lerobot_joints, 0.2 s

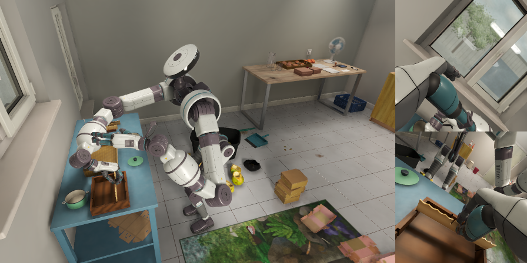R joints 113 -2 -100 62 -50 94 66, 627 212 101, -10 4 -99, -99 7 10, 0, tips 22 48 152, 31 66 155, 6 67 154. L joints 31 44 26 138 67 -46 78, 599 297 475, 47 -88 -10, -87 -44 -24, 119, tips 21 14 152, 30 -130 154, 6 -130 154. Torso joints 427. Base. Camera 577 1345 1078, -33 -79 -52, -92 38 1
{"right_j1.pos": 112.6, "right_j2.pos": -1.8, "right_j3.pos": -100.0, "right_j4.pos": 62.4, "right_j5.pos": -50.1, "right_j6.pos": 94.2, "right_j7.pos": 65.6, "right_grip.pos": 0, "right_thumb_x.pos": 22.0, "right_thumb_y.pos": 48.2, "right_thumb_z.pos": 152.3, "right_index_x.pos": 30.9, "right_index_y.pos": 65.6, "right_index_z.pos": 154.9, "right_middle_x.pos": 6.0, "right_middle_y.pos": 66.5, "right_middle_z.pos": 153.6, "left_j1.pos": 31.4, "left_j2.pos": 44.1, "left_j3.pos": 25.6, "left_j4.pos": 137.8, "left_j5.pos": 66.5, "left_j6.pos": -46.4, "left_j7.pos": 77.7, "left_grip.pos": 100, "left_thumb_x.pos": 21.4, "left_thumb_y.pos": 13.5, "left_thumb_z.pos": 151.9, "left_index_x.pos": 29.9, "left_index_y.pos": -129.6, "left_index_z.pos": 153.6, "left_middle_x.pos": 5.8, "left_middle_y.pos": -130.1, "left_middle_z.pos": 154.5, "t1.pos": 427.2, "forward.pos": 0.0, "left.pos": 0.0, "turn_left.pos": 0.0}

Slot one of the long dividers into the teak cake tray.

{"right_j1.pos": 111.7, "right_j2.pos": -2.0, "right_j3.pos": -98.3, "right_j4.pos": 61.9, "right_j5.pos": -51.4, "right_j6.pos": 95.6, "right_j7.pos": 65.6, "right_grip.pos": 0, "right_thumb_x.pos": 24.4, "right_thumb_y.pos": 68.8, "right_thumb_z.pos": 143.9, "right_index_x.pos": 29.1, "right_index_y.pos": 53.9, "right_index_z.pos": 150.7, "right_middle_x.pos": 6.7, "right_middle_y.pos": 60.5, "right_middle_z.pos": 150.4, "left_j1.pos": 31.6, "left_j2.pos": 44.2, "left_j3.pos": 25.7, "left_j4.pos": 137.8, "left_j5.pos": 66.5, "left_j6.pos": -46.6, "left_j7.pos": 78.0, "left_grip.pos": 100, "left_thumb_x.pos": 21.4, "left_thumb_y.pos": 13.5, "left_thumb_z.pos": 151.9, "left_index_x.pos": 29.9, "left_index_y.pos": -129.6, "left_index_z.pos": 153.6, "left_middle_x.pos": 5.8, "left_middle_y.pos": -130.1, "left_middle_z.pos": 154.5, "t1.pos": 425.5, "forward.pos": 0.0, "left.pos": 0.1, "turn_left.pos": 0.0}
